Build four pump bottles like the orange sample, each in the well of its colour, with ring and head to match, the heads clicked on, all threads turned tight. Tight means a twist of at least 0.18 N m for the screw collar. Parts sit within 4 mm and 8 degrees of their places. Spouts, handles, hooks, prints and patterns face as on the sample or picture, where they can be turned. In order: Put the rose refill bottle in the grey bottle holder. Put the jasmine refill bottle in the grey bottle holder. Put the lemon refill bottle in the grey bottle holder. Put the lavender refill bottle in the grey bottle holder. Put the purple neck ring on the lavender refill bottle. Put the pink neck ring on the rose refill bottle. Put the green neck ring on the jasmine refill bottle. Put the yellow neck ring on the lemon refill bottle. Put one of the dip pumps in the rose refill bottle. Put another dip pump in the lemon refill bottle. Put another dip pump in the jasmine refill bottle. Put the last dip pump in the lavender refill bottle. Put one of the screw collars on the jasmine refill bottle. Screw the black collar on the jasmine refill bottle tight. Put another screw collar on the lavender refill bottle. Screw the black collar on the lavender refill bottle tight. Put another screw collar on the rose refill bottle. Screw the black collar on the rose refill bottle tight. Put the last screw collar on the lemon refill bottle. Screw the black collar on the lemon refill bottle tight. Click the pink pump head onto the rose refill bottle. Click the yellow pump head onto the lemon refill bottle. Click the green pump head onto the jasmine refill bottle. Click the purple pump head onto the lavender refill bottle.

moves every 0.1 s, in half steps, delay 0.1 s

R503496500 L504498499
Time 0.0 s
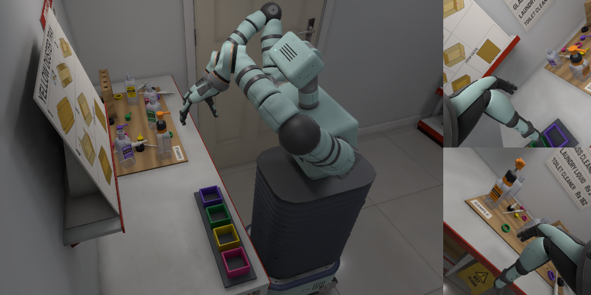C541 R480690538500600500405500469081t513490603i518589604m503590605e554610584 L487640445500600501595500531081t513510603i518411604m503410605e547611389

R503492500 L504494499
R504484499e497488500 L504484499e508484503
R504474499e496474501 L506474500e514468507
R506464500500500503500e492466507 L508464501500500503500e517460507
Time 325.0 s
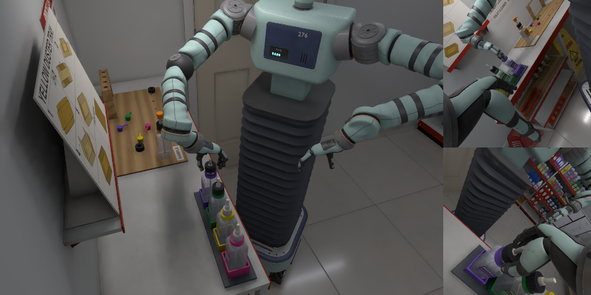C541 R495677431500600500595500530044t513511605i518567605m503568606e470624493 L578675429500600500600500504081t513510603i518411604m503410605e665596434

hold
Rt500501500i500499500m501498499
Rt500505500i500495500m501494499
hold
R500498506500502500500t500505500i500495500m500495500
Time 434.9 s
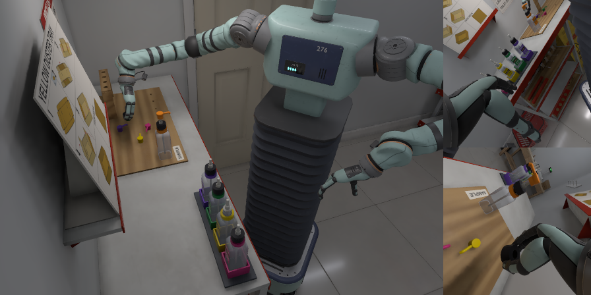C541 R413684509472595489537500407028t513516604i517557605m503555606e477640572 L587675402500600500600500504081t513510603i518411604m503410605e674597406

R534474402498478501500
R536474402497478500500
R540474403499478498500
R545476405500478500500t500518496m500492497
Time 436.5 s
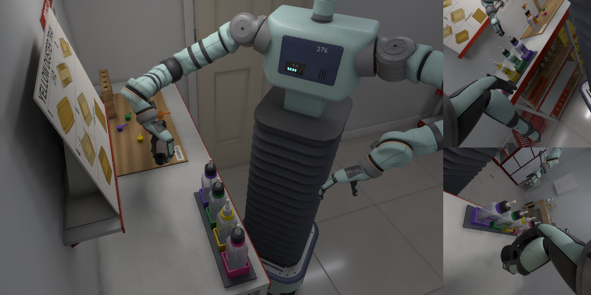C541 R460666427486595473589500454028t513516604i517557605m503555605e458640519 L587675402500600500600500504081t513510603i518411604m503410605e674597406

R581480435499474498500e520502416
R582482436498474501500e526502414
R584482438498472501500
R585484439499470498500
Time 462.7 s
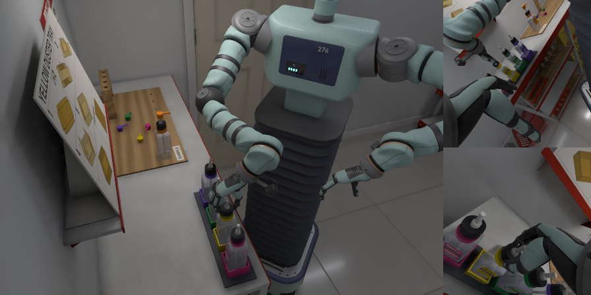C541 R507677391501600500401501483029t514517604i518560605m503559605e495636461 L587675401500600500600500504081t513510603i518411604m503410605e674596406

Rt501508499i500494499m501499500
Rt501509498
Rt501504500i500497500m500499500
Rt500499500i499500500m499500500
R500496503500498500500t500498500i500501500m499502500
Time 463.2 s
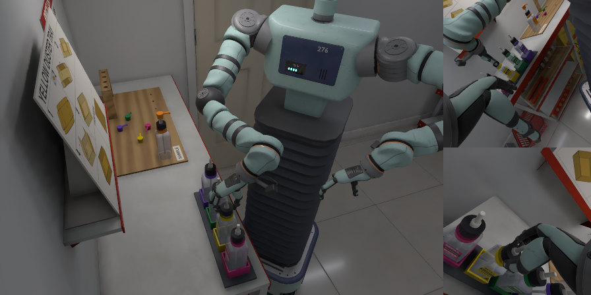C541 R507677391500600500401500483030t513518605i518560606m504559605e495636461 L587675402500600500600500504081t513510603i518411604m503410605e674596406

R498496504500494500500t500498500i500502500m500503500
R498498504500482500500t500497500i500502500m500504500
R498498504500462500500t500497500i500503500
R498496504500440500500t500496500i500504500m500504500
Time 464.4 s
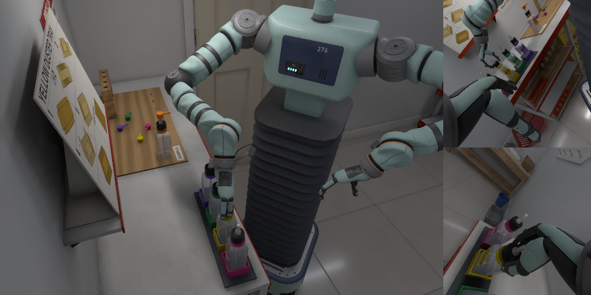C541 R507678391499600501504501400041t513512605i518566606m503566605e470630478 L587675402500600500600500504081t513510603i518411604m503410605e674596406

R498496501500416497500
R500496500499416498500
R500496500500412500500
R500496503500414500500
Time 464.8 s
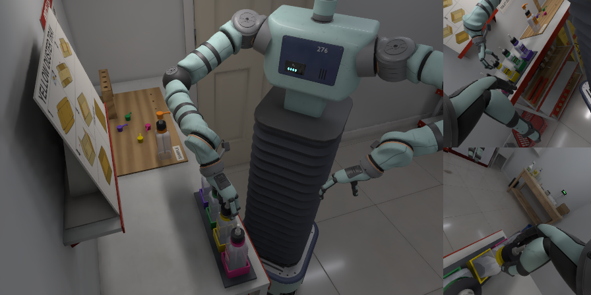C541 R507678391499600501565501424041t513512605i518566606m503566605e469628477 L587675402500600500600500504081t513510603i518411604m503410605e674596406

R503494503499424498500
R503496503499448498500
R501496504500476500500
hold
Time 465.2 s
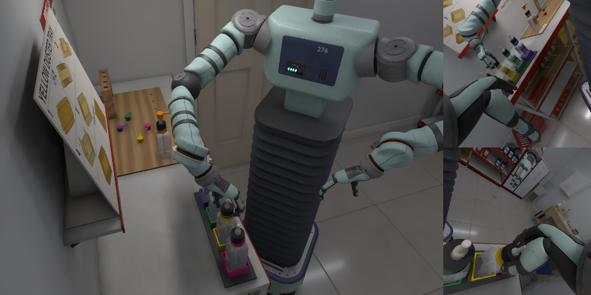C541 R508677391500600500593500462041t513512605i518566606m503566605e476628469 L587675401500600500600500504081t513510603i518411604m503410605e674596406

hold
hold
hold
Rt500503500i500496500m500497500
R501500502500502500500t500505500i500494500m500495500
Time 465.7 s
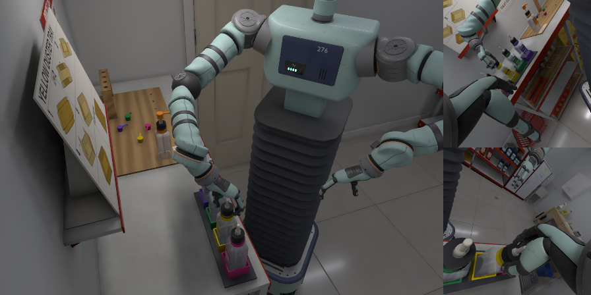C541 R507677391500600500593500463041t513512605i518566606m503566605e477628469 L587675402500600500600500504081t513510603i518411604m503410605e674596406

hold
R500498503500502500500t500502500i500498500m500498500
R500496503500504500500t500510498i499493498m500497499
R500496503500510500500t501520495i499486496m501494498
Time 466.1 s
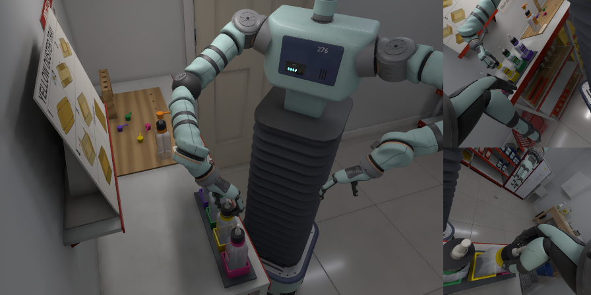C541 R508678390500600500593500462033t513516605i518561606m503562605e477628469 L587675402500600500600500504081t513510603i518411604m503410605e674596406

R500498503500530500500t502526492i499483495m501492498
R500498503498550501500t502522494
R497496503498570501500t503520495
R497498503500584500500t503517496i500487497m500496499
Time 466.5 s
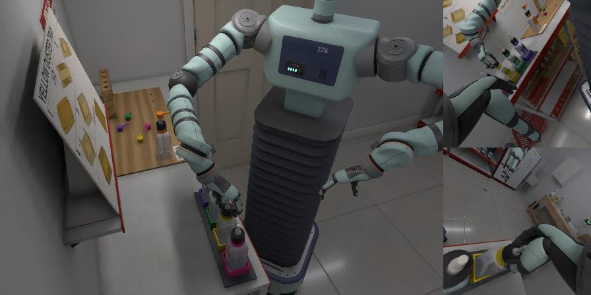C541 R508678390499600500582501442028t512519604i518559605m504559604e473628473 L587675401500600500600500504081t513510603i518411604m503410605e674596406

R500498503499586498500t503513497i500490498m500497499
R500498503499584498500t503510498i500493499m500499500e489498512
R500498503499582498500t503507499i499494499
R498498501500586500500t502505499i499495499m499500500
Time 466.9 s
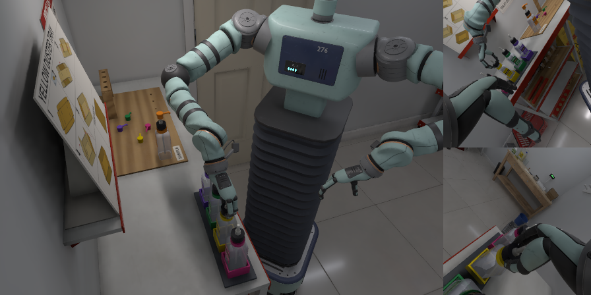C541 R508678391500600501531501405028t512519604i518560605m504559605e467626478 L587675402500600500600500504081t513510603i518411604m503410605e674596406

R498498501500592500500t502503499i499496499
R498498501500594500500m500501500
R498498501500596500500
R500496503501596502500t502508499i500494499m501499500
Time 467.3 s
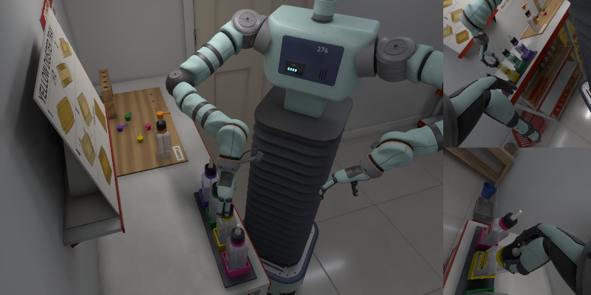C541 R507678391501600500464501407030t513517604i518560605m503559605e472629474 L587675402500600500600500504081t513510603i518411604m503410605e674597406

R498496504501596502500t502513498i500491498m500497499
R498498504500594503500t503517496i499488497m500495499
R500498503503584503500m500496499e571502457
R501498504503568503500t502514497i499489497
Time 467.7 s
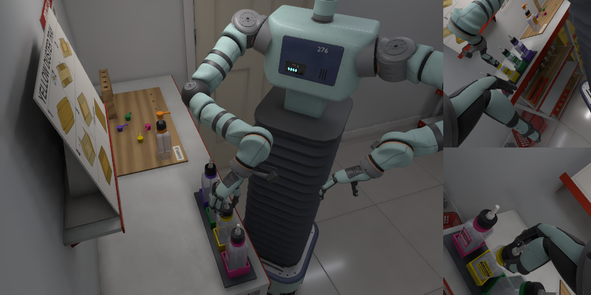C541 R507678390501600499411501454028t513518604i518560605m504559605e486633464 L587675401500600500600500504081t513510603i518411604m503410605e674597406

R500496506501540502500t502512498i500491498m500498500
R500496506500514500500t502510498i500492498
Rt502509499i500493499m500499500
Rt501507499i499494499
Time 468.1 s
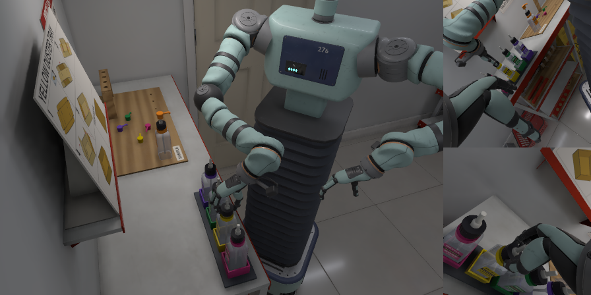C541 R508678391500600500401500486028t513518604i518559605m503559605e494633460 L587675401500600500600500504081t513510603i518411604m503410605e674597406

Rt501505499i499495499m500500499
Rt501504499i499496499
Rt501502500i500498500m500499500
Rt500501500i501500500m500500501
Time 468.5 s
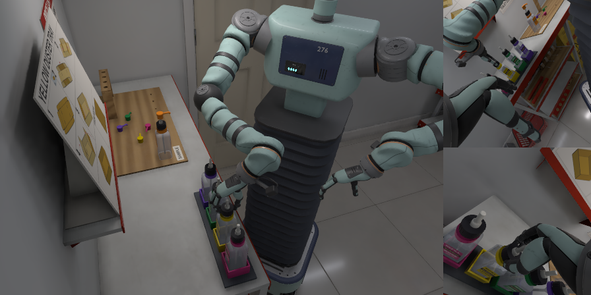C541 R507678391500600500401500485030t513517604i518560605m503559604e494633459 L587675402500600500600500504081t513510603i518411604m503410605e674596406

R497496503500498500500t500499500i501501500m500501501
R497498503500494500500t500499500i500502500m500502500
R498498504500478500500t500498500i500502500m500503500
R500498503500454500500t500497500i500503500m500503500
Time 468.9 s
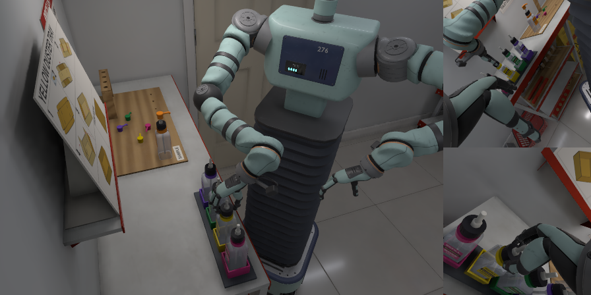C541 R507678390500600500402500481033t513516605i518562606m503560605e493633460 L587675402500600500600500504081t513510603i518411604m503410605e674596406

R500498503499430498500t500496500i500505500m500505500
R498496504499410498500
R498496504500400500500i499502500e428482545
R500498503502396499500
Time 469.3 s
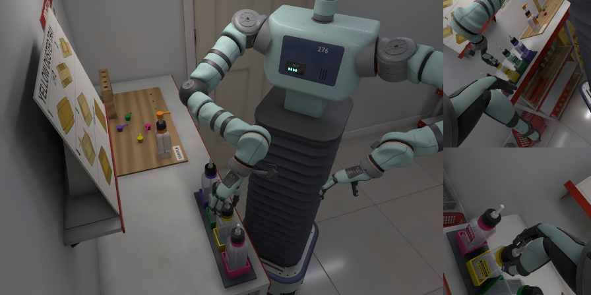C541 R507678391500600500428500430041t513513605i518566606m503565605e482633467 L587675402500600500600500504081t513510603i518411604m503410605e674597406

R501496502500396497500
R501496502500396497500
R500496503499400498500
R498496501499404498500
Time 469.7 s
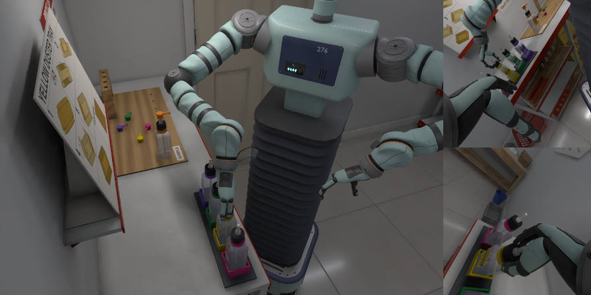C541 R508678391499600501500501400041t513512605i518566606m503566605e470628476 L587675402500600500600500504081t513510603i518411604m503410605e674597406

R498496501500408497500
R498494501500408497500
R500494500500410497500
R501496502499418498500
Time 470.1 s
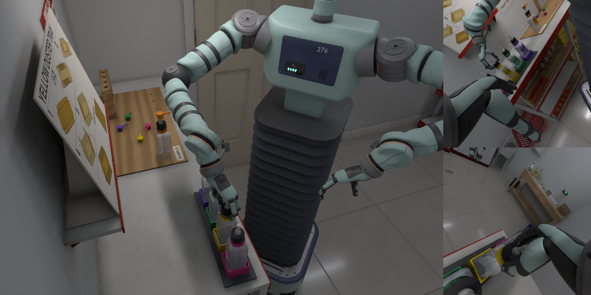C541 R507678391499600501565501424041t513512605i518566606m503566605e468626476 L587675402500600500600500504081t513510603i518411604m503410605e674597406

R503496503499440498500
R503496503499472498500
hold
hold
